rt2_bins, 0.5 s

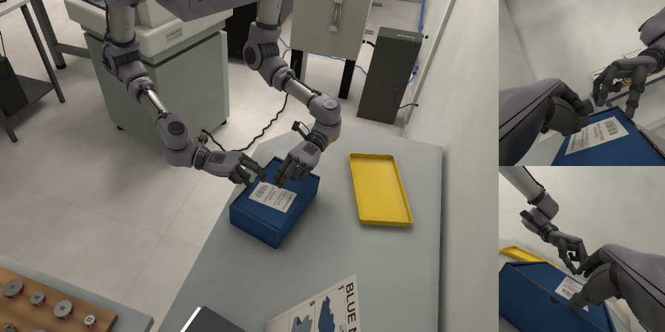R 300 -78 917, 51 47 -72, 63 36 69, 51, tips 14 17 128, 24 82 129, 5 82 129, -11 40 64, -27 38 58. L 357 -29 923, 5 -70 -71, -39 64 -66, 0, tips 16 -44 123, 21 -59 126, 5 -55 126, -11 -41 61, -27 -38 56. Base. Camera 868 -522 1695, -56 43 -71, 60 80 1

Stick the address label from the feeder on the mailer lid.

0 113 88 162 128 128 128 0 128 121 126 129 132 127 128 132 127 128 128 128 128 128 128 124 171 163 129 128 130 151 127 144 128 129 115 127 128 115 127 128 128 130 128 128 130 128 128 128
